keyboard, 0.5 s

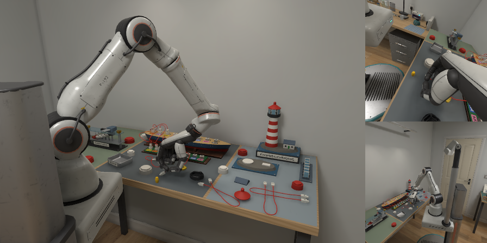R -67 508 956, -15 96 -24, -85 0 52, 0, tips 25 55 154, 26 78 157, 9 61 103, -14 57 92, -30 55 83. Base. Camera 534, -1 29 96, 100 2 0

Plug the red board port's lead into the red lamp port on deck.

> d1 r1 w2 z3 thumb 0 -8 0 index 0 9 0
